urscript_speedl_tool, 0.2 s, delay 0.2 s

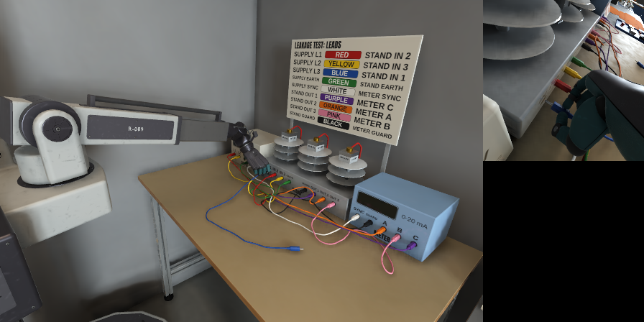R 99 521 1101, 16 96 24, 65 8 -75, 0, tips 18 37 104, 19 58 103, 7 32 69, -8 29 63, -17 31 56. Base. Camera 557, 0 38 92, 100 -1 0

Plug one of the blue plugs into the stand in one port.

speedl(in_tool([0.021, 0.000, 0.006, 0.00, 0.00, 0.00]), a=5)
rq_move(255)
set_thumb([0.000, 0.000, 0.000])
set_index([0.000, 0.000, 0.000])
set_middle([0.000, 0.000, 0.000])
set_ring([0.000, 0.000, 0.000])
set_little([0.000, 0.000, 0.000])
set_base([0.000, 0.000, 0.00])
